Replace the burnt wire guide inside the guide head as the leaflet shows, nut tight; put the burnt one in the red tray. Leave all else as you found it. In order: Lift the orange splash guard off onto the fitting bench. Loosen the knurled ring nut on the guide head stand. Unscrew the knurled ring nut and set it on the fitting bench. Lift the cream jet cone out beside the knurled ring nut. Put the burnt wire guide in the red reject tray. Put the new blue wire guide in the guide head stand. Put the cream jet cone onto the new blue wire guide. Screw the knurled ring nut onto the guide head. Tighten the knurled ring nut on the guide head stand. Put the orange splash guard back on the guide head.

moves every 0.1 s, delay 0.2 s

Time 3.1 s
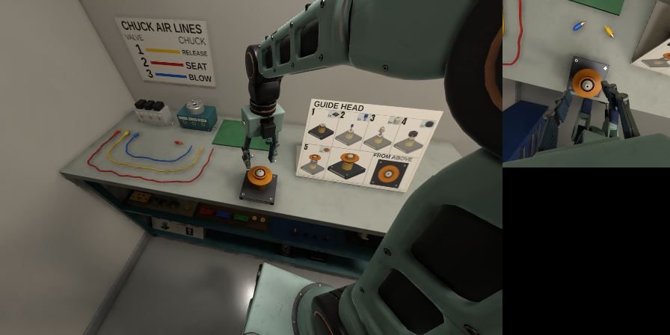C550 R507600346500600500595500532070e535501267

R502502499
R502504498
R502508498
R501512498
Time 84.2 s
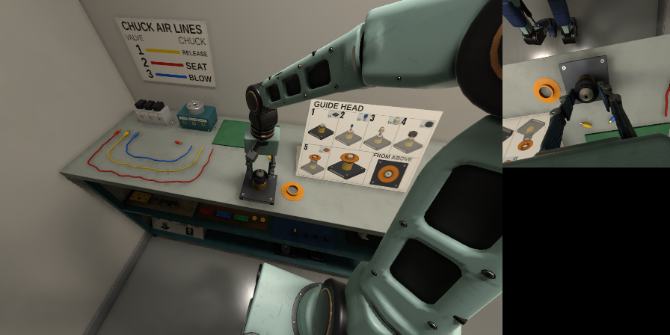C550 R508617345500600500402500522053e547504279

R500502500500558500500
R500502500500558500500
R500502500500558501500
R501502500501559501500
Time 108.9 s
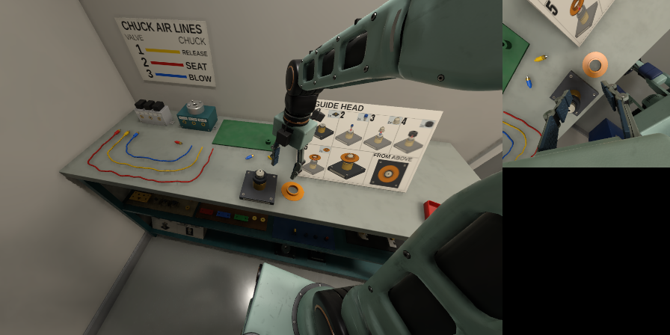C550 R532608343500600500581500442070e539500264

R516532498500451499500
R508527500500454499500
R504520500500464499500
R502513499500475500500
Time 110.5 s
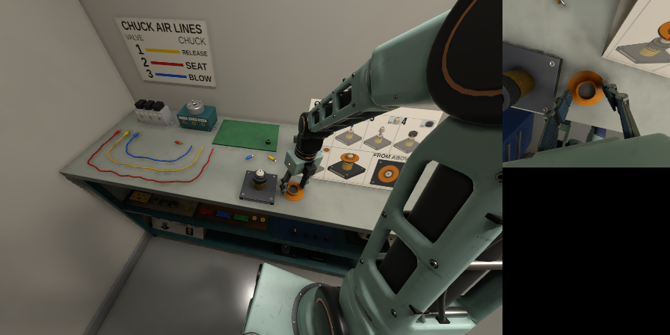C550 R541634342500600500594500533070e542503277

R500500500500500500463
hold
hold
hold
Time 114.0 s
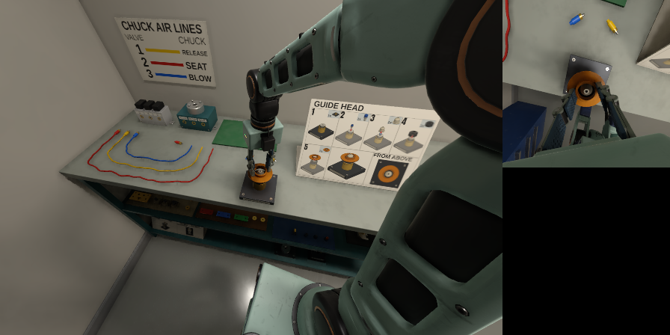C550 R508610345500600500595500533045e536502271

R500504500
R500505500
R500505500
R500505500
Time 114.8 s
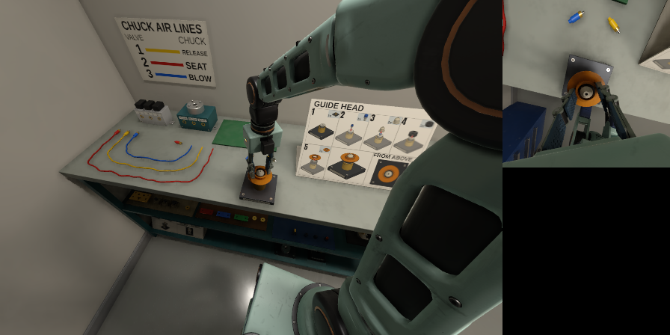C550 R508614345500600500595500533045e535502273

R500500500
R500500500500500500524
hold
hold
hold
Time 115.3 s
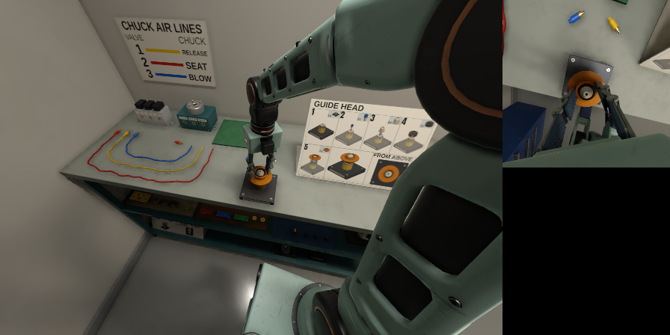C550 R508614346500600500595500533056e535502273

hold
hold
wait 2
R500494500
R500487500500500500530
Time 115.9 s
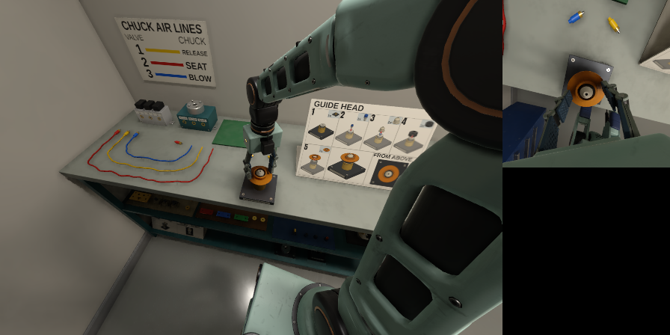C550 R508614346500600500595500533069e535502273

R500480499
R501474499
R502468494
R504466488
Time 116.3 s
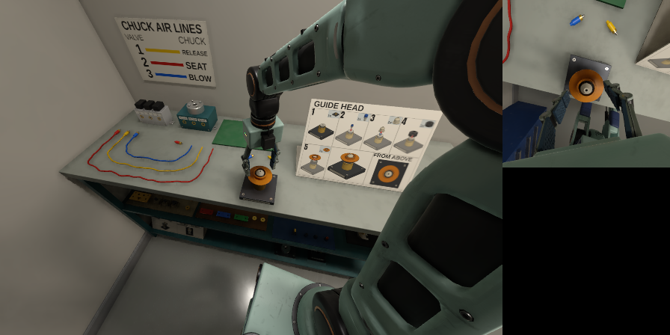C550 R508605345500600500595500533092e536501269

R506467480
R509470474
R509477473
R508483477
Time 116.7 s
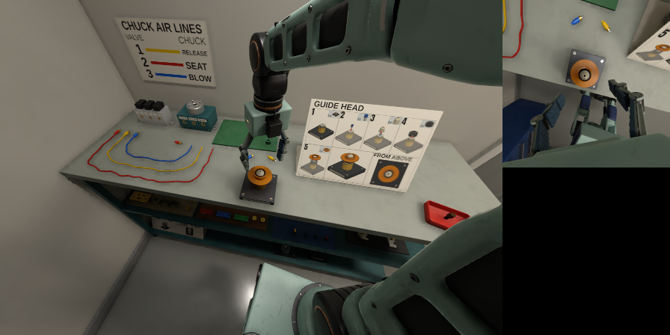C550 R511591337500600501595500533099e538499256

R504491487499500500500
R501497496
hold
hold
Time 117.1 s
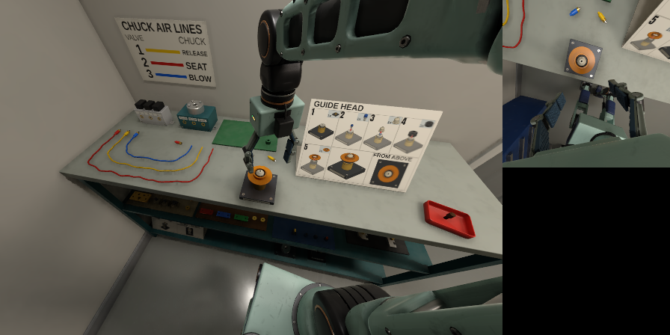C550 R513586331500600501594500533099e539498248

hold
hold
hold
hold
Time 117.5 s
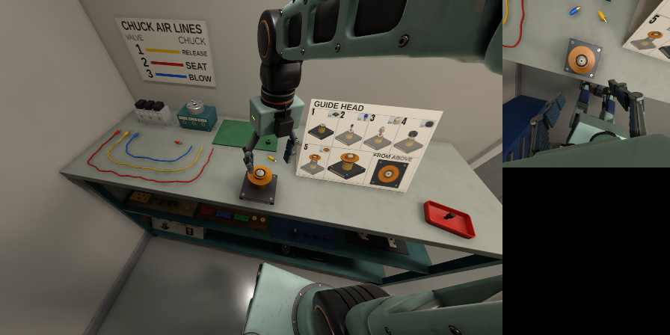C550 R513586331500600500594500533099e539498248

hold
hold
hold
hold
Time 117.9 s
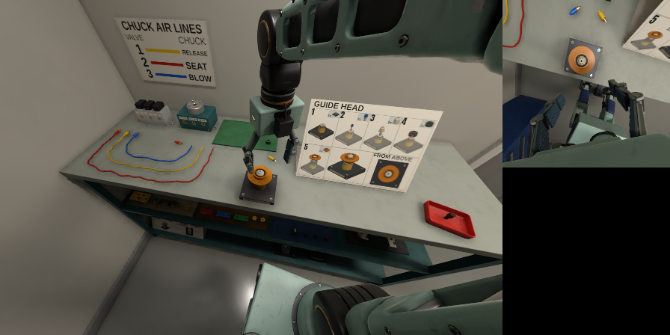C550 R513586331500600500594500533099e539498248

done
